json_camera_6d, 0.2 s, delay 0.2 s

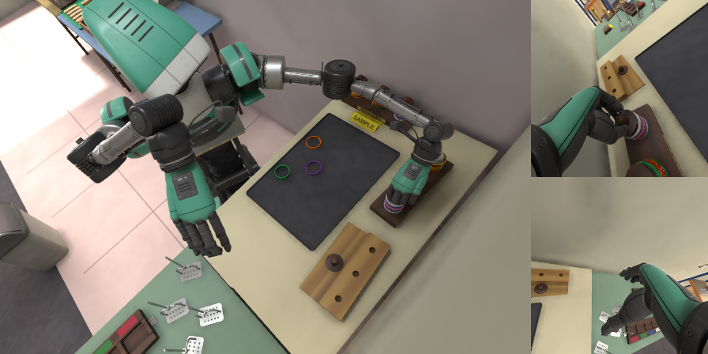R -90 80 581, 20 49 85, 24 81 -53, 96, tips 15 -12 123, 21 106 124, 4 106 125, -13 107 122, -28 104 102. L 391 48 907, 19 50 85, 66 -71 27, 13, tips 14 -29 124, 22 -57 125, 4 -57 125, -12 -52 121, -28 -54 109. Base. Camera 985, -20 -49 -85
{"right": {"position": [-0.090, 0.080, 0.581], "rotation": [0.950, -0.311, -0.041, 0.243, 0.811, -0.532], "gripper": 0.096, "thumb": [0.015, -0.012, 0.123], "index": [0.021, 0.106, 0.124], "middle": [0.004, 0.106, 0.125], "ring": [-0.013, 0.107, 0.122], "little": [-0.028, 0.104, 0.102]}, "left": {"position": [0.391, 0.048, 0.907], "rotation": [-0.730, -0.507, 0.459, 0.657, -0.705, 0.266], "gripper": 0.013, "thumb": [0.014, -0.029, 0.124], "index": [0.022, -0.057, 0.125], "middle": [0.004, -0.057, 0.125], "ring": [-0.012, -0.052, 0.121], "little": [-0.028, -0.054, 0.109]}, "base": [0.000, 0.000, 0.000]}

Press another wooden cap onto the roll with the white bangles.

{"right": {"position": [-0.087, 0.081, 0.579], "rotation": [0.950, -0.310, -0.039, 0.243, 0.812, -0.530], "gripper": 0.096, "thumb": [0.015, -0.012, 0.123], "index": [0.021, 0.106, 0.124], "middle": [0.004, 0.106, 0.125], "ring": [-0.013, 0.107, 0.122], "little": [-0.028, 0.104, 0.102]}, "left": {"position": [0.393, 0.049, 0.907], "rotation": [-0.731, -0.511, 0.452, 0.657, -0.705, 0.266], "gripper": 0.019, "thumb": [0.014, -0.026, 0.124], "index": [0.022, -0.060, 0.125], "middle": [0.004, -0.060, 0.125], "ring": [-0.012, -0.055, 0.121], "little": [-0.028, -0.057, 0.109]}, "base": [0.000, 0.000, 0.000]}
